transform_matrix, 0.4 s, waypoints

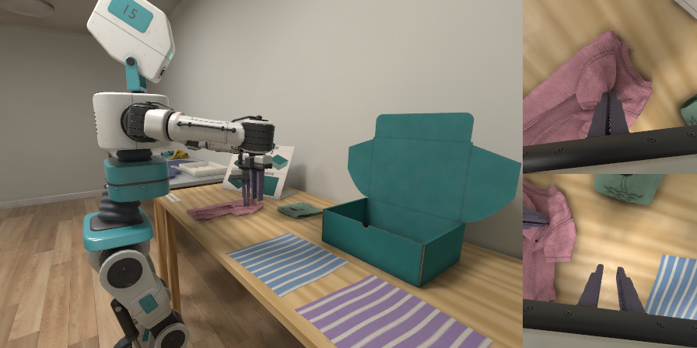R 438 -187 111, 0 0 -100, 11 -99 0, 26. L 493 -3 26, 1 0 -100, 88 -48 1, 3. Base. Camera -85 -1043 405, 53 83 -20, 84 -54 0
right matrix: 0.994 0.110 0.000 0.438 0.110 -0.994 0.001 -0.187 0.000 -0.001 -1.000 0.111; gripper: 0.026
left matrix: 0.483 0.876 0.006 0.493 0.876 -0.483 -0.002 -0.003 0.001 0.007 -1.000 0.026; gripper: 0.003
base: 0.000 0.000 0.000

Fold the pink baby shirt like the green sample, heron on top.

right matrix: 0.994 0.109 0.000 0.438 0.109 -0.994 0.001 -0.187 0.000 -0.001 -1.000 0.112
left matrix: 0.483 0.875 -0.002 0.497 0.875 -0.483 -0.006 0.000 -0.006 0.001 -1.000 0.027; gripper: 0.022
